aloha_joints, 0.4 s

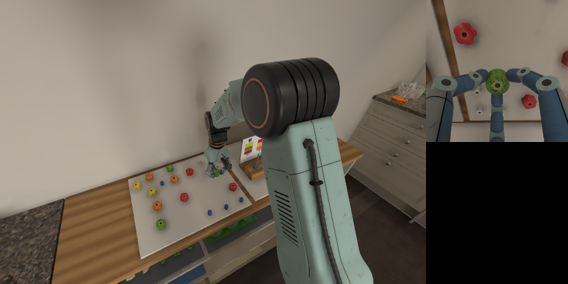R joints 8 26 102 2 47 -69, 486 -68 89, 0 1 -100, 51 86 1, 29, tips 0 -22 147, 20 12 146, -19 11 146. Torso joints 308. Base. Head -27 39. Camera 45 171 662, 69 -35 -63, -45 -89 0
[0.142, 0.450, 1.778, 0.028, 0.823, -1.200, 0.20, 0.000, -0.022, 0.147, 0.020, 0.012, 0.146, -0.019, 0.011, 0.146, 0.308, 0.000, 0.000, 0.000, -0.472, 0.688]

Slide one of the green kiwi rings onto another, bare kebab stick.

[0.325, 0.365, 1.749, 0.042, 0.947, -1.388, 0.09, 0.000, -0.014, 0.143, 0.009, 0.005, 0.141, -0.009, 0.005, 0.141, 0.308, 0.000, 0.000, 0.000, -0.471, 0.688]
